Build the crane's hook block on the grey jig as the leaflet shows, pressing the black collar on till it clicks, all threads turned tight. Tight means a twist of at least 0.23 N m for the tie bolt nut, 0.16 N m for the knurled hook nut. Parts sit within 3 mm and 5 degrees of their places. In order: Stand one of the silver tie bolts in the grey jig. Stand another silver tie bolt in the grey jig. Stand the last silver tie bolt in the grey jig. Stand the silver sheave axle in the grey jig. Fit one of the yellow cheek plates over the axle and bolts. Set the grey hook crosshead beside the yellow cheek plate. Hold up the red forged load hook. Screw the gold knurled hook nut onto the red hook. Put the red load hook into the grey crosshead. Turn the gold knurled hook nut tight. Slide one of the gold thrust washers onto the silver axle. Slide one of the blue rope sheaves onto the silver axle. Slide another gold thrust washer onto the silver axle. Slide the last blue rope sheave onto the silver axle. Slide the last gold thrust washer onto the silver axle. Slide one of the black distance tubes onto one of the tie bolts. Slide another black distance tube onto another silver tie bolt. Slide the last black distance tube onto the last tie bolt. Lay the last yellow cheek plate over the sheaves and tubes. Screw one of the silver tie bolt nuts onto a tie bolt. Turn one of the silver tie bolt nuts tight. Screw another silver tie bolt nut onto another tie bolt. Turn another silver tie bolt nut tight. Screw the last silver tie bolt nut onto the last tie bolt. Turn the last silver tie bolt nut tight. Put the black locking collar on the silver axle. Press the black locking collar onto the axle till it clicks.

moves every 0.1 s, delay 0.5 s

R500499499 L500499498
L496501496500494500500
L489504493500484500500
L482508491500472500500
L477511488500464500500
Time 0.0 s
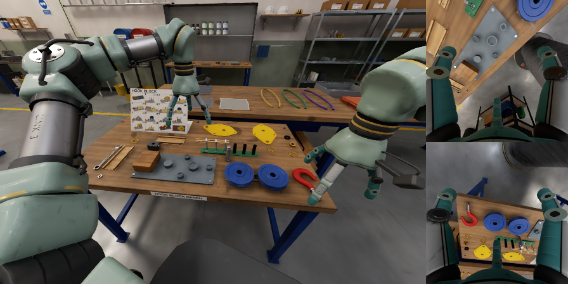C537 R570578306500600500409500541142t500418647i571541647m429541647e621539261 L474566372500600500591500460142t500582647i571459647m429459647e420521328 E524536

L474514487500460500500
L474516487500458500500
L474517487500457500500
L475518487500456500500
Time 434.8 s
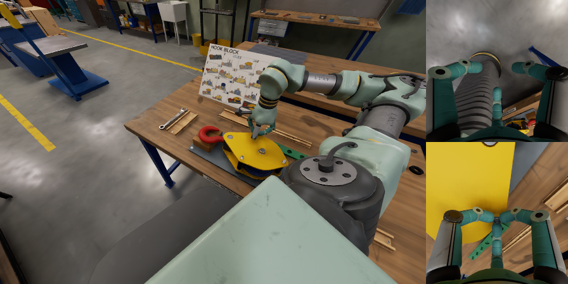C550 R542611347500600500557500582012t500486632i512507631m488507632e609554324 L357580244500600500432500573057t500536638i532482638m468482638e367533175 E463550

R500499499500572500500
R500499499500572500500
R500499499500572500500
R500499499500572500500
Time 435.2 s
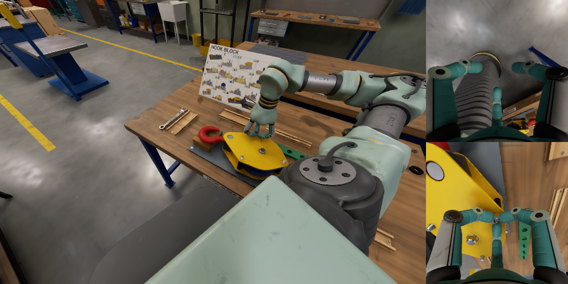C550 R542611347500600500598500519012t500486632i512507631m488507632e609554323 L357580244500600500432500573057t500536638i532482638m468482638e367533175 E463550

R500499499500572500500
R500499499500572500500
R500499499500572500500
R500499499500572501500
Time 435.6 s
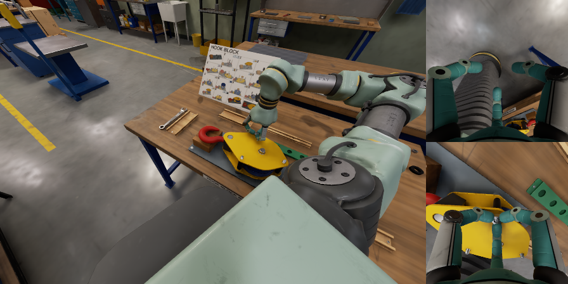C550 R542611347500600500584500445012t500486632i512507631m488507632e608554324 L357580244500600500432500573057t500536638i532482638m468482638e367533175 E463550

R500499499500572501500
R500499499500572501500
R500499499499572500500
R500499499499572500500
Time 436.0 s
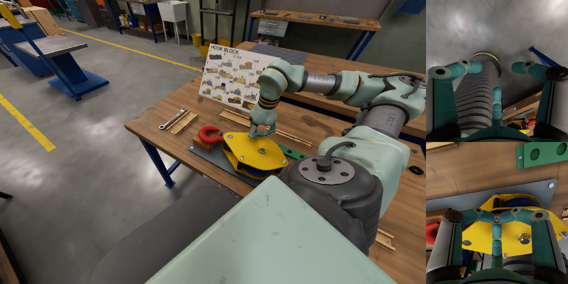C550 R542612347500600500521500402012t500486632i512507631m488507632e608554324 L357580244500600500432500573057t500536638i532482638m468482638e367533175 E463550

R500499499499572500500
R500499499500572500500
R500499499500572500500
R500499499500572500500
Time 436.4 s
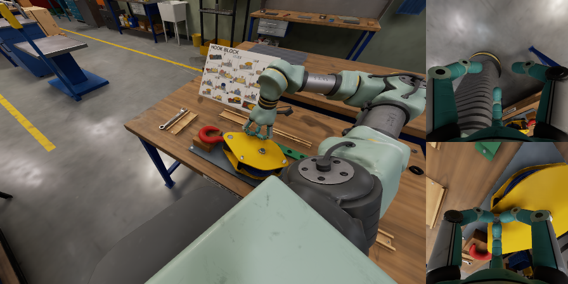C550 R542612347500600500447500415012t500486632i512507632m488507632e608554324 L357580244500600500432500573057t500536638i532482638m468482638e367533175 E463550

R500499500500568500500t500506496i492496494m508494494
R500499499500550500500t500502499i497498498m503498498
R500498499500529500500t500499500i501500500m499500500
Rt500498500i502501500m498501500
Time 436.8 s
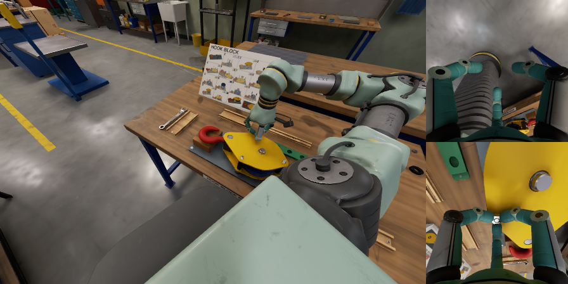C550 R542612347500600500403500477012t500486632i512507632m488507632e608554324 L357580244500600500432500573057t500536638i532482638m468482638e367533175 E463550

Rt500497500i503502500m497502500
R501499499t500496500i504503500m497502500
Rt500496500m496503500
hold
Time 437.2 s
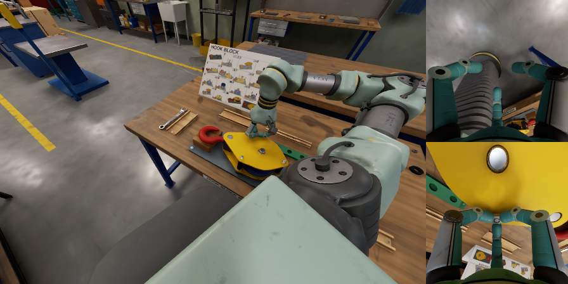C550 R542612347500600500412500547012t500485632i512507632m488507632e608554324 L357580244500600500432500573057t500536638i532482638m468482638e367533175 E463550

Ri501501501
Ri501501501
R500499499500497500500
R500499499500478500500
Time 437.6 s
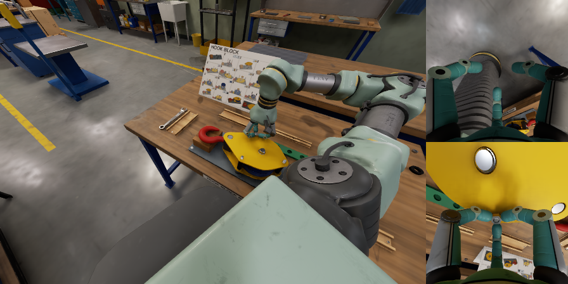C550 R542611347500600500417500556019t500482632i515508632m485508632e608554324 L357580244500600500432500573057t500536638i532482638m468482638e367533175 E463550

R500499499500456500500
R501499499501437500500
R501499499501428500500
R501499499501425500500
R500499498500425500500
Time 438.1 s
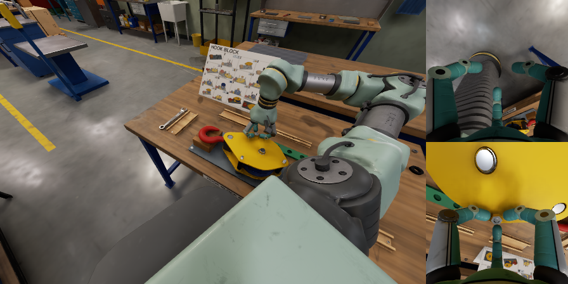C550 R542612347500600500417500556026t500479632i518510633m482511632e608554324 L357580244500600500432500573057t500536638i532482638m468482638e367533175 E463550

R500499498500425500500
R501499498500425500500
R501499499500424500500
R501498499500424500500
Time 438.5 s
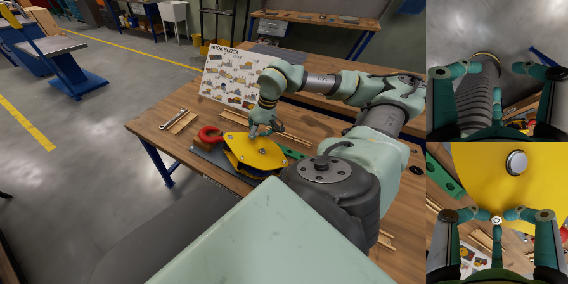C550 R542612347500600500400500505026t500479632i518510633m482511632e608554324 L357580244500600500432500573057t500536638i532482638m468482638e367533175 E463550

R501499499500424500500
R501499499500425500500
R501499499501425500500
R501499500501425500500
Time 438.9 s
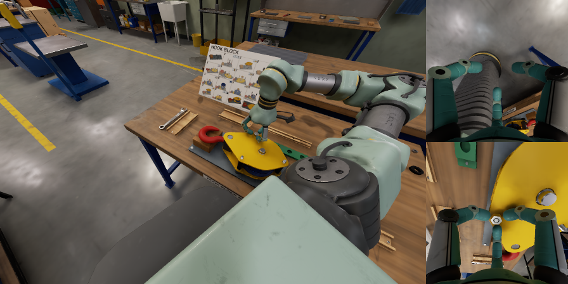C550 R542612347500600500428500431026t500479632i518510633m482511632e608554324 L357580244500600500432500573057t500536638i532482638m468482638e367533175 E463550

R501499499501424500500
R501499499500424500500
R501498499500424500500e500503501
R501499500500425500500
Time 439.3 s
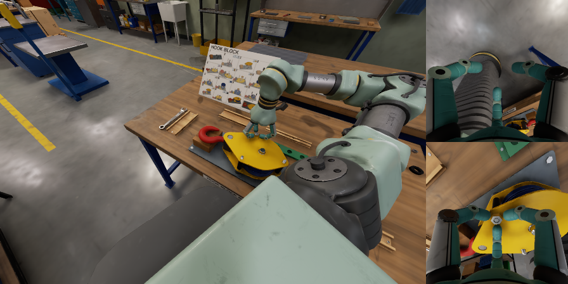C550 R542612347500600500501500400026t500479632i518510633m482511632e608553324 L357580244500600500432500573057t500536638i532482638m468482638e367533175 E463550

R501499500500425500500
R501499500500425500500
R501499500500424500500
R500499499500424500500
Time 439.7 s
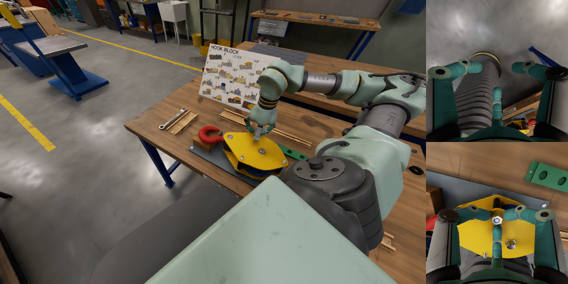C550 R542612347500600500573500432026t500479632i518510633m482511632e608553324 L357580244500600500432500573057t500536638i532482638m468482638e367533175 E463550

R500499499500424500500
R500499499500425500500
R500499499500425500500
R500499499500428500500
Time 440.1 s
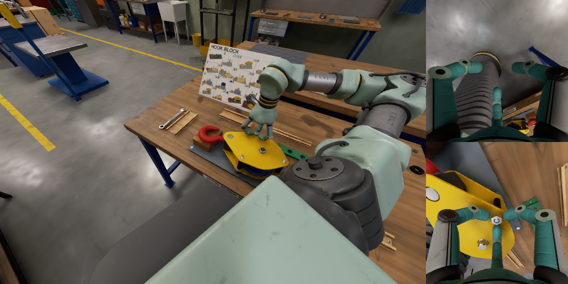C550 R542611347500600500600500506026t500479632i518510633m482511632e608553324 L357579244500600500432500573057t500536638i532482638m468482638e367533175 E463550

R500499499500447500500
R501499499500469500500
hold
hold
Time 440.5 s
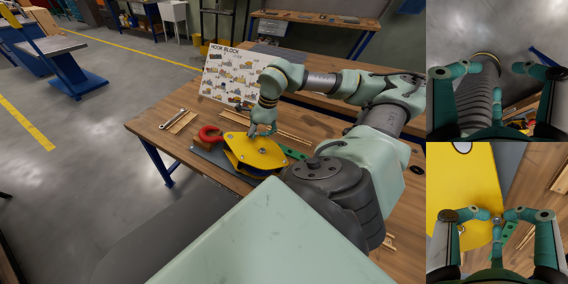C550 R542611347500600500564500577026t500479632i518510633m482511632e608553324 L357579244500600500432500573057t500536638i532482638m468482638e367533175 E463550

hold
hold
R500499499500499500500t500505500i495497500m504497500
R500499499500502500500
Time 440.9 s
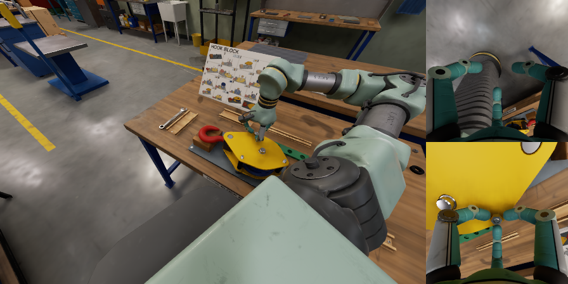C550 R542611347500600500505500600026t500479632i518510633m482511632e608553324 L357579244500600500432500573057t500536638i532482638m468482638e367533175 E463550

R500499499500521501500t500505500
R501499499500544501500t500504500i495497500m504498500
R501499499500562500500t500504500i495497500m504498500
R501499499500571500500t500500499i499500499m501500499
R501499499500574500500t500503497i494497495m505497496
